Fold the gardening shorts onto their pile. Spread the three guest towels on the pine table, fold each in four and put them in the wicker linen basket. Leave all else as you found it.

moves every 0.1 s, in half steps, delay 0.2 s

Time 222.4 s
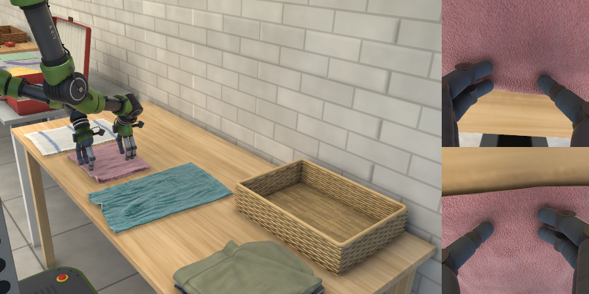C524 R405688656500600500563500422048t500467645i512532646m488532646e382593572 L372688631500600500562500422048t500533646i512468646m488468647e284594634

Lm500499500
Rm500500501
hold
Ri500501500 Li500500501
hold
Lm500498501
R499502498 L499502498
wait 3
L497504499
hold
hold
Rt500504500i500496500m500495499 Lt500496500i500505500m500503500
R499504498t500505500i500495500m500494500 Lt500495500i500506500m500505500
L499502498
R498502497t500505500i500495500m500495500 Lt500495500i500506500m500505500
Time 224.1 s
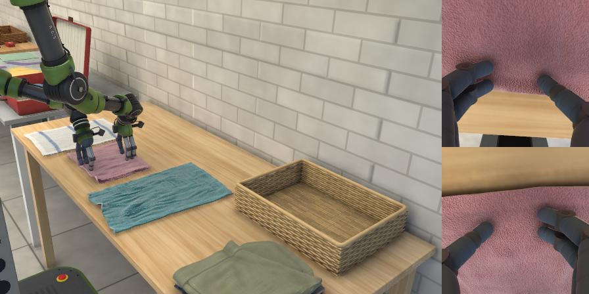C524 R405688656500600500563500422046t500468645i512531647m488531647e382593572 L372688631500600500562500422046t500532646i512469647m488469647e284594634

Rt500505500i500495500m500495500 Lt500495500i500506500m500505500
Rt500505500i500495500m500495500 L499504498t500495500i500506500m500505500
Rt500505500i500495500m500495500 Lt500495500i500506500m500505500
Rt500505500i500495500m500495500 Lt500495500i500506500m500505500
Rt500505500i500495500m500495500 L497502499t500495500i500506500m500505500
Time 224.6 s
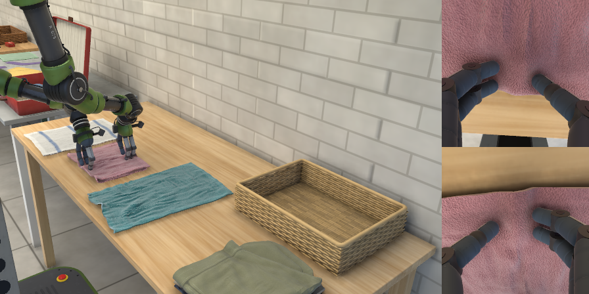C524 R405688656500600500563500422035t500474645i512526646m488526647e382593572 L372688631500600500562500422035t500526646i512475647m488474646e284594634

Rt500505500i500495500m500495500 Lt500495500i500506500m500505500
Rt500505500i500495500m500495500 Lt500495500i500506500m500505500
Rt500505500m500495500 Lt500495500i500506500m500505500
Rt500505500i500496500m500495500 Lt500495500i500506499m500505500
Rt500505500i500496500m500495500 Lt500495500i500506499m500505500
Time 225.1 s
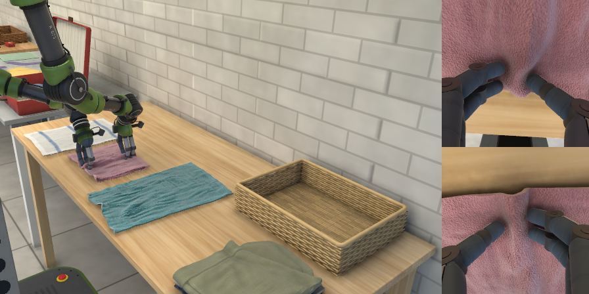C524 R404688656500600500563500422022t500480646i512519646m488520647e382593572 L372688631500600500562500422022t500520646i512482647m488480646e284594634

Rt500505500i500496500m500495500 Lt500494500i500506500m500505500
Rt500506500i500496500m500495500 Lt500494500m500505500
Rt500506499i500495500m500494499 L499504498t500499500i500506500m500506500
Rt500504499 Lt500500499i500507499m500506499
Rt500501499i500495500m500494499 L499504498i500503499m500507499
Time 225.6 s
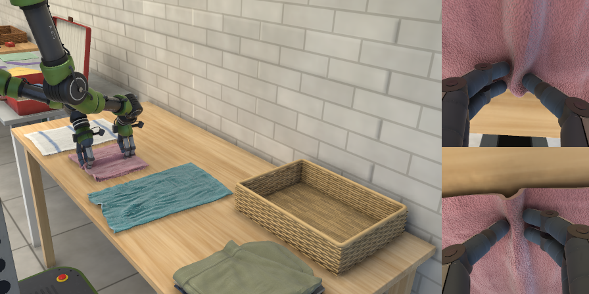C524 R404688656500600500563500422014t500485646i512516646m488516647e382593572 L372688631500600500562500422014t500516647i512486648m488484647e284594634

Ri500495500m500494500 Lt500491497i500507497m500506498
Ri500494500 L498502497t500480492i500514494m500513495
Ri500494500m500499500 Lt500472486i500521490m500520490
Ri500493499 Lt500473485i500521490m500520490
Ri500498499m500498499 L497502499t500476486i500520490
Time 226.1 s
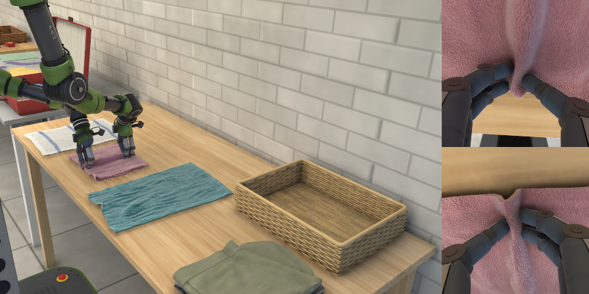C524 R405688656500600500563500422010t500485646i512512647m488513647e382593572 L372688631500600500562500422007t500513645i512490646m488488646e284594634

Rt500511496i500491496m500490497 L497504499
R499502498t500521490i500484492m500482493
Rt500527485i500478489m500477489
Lm500518492
hold
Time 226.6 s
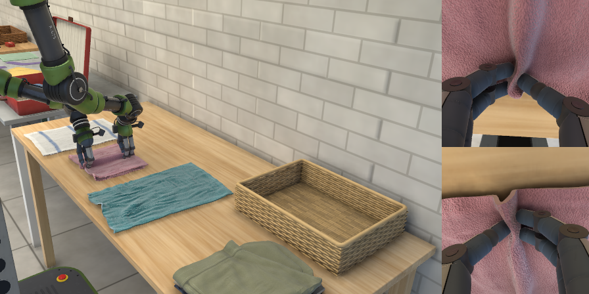C524 R404688656500600500563500422003t500488644i512508646m488509646e382593572 L372688631500600500562500422003t500510644i512491646m488490645e284594634

R500502500
hold
hold
L497504499
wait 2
R500496500 L497498499
R500490500 L497492499
R500482500 L497484499
R498474501501500502500 L497474499
R498466501 L497466499
R497460502 L494462499501500502500
